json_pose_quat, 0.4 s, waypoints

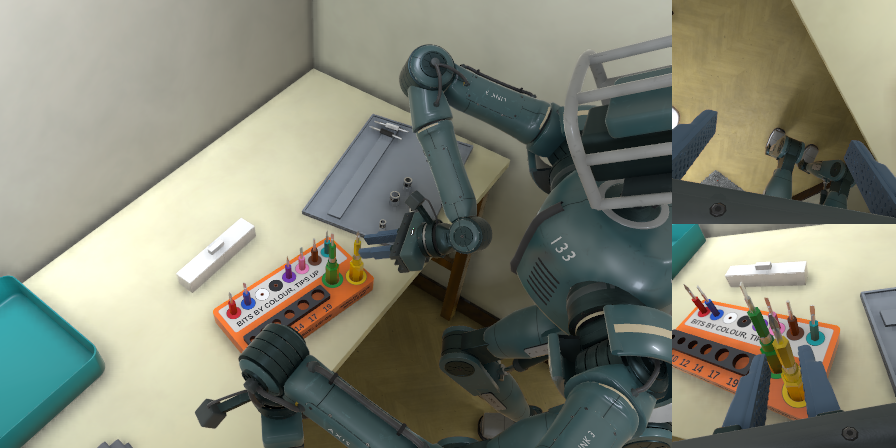R 414 -76 143, 84 -17 -51, -20 -98 1, 25. L 490 351 251, 0 0 -100, 26 -97 0, 110. Base. Camera 384 666 1060, 8 -65 -76, -99 -13 1
{"right": {"position": [0.414, -0.076, 0.143], "rotation": [0.051, 0.864, -0.084, 0.494], "gripper": 0.025}, "left": {"position": [0.490, 0.351, 0.251], "rotation": [0.000, 0.991, 0.130, -0.001], "gripper": 0.110}, "base": [0.000, 0.000, 0.000]}

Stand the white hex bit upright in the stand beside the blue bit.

{"right": {"position": [0.394, -0.077, 0.217], "rotation": [0.051, 0.863, -0.084, 0.496], "gripper": 0.026}, "left": {"rotation": [0.002, 0.992, 0.128, 0.001]}, "base": [0.000, 0.000, 0.001]}
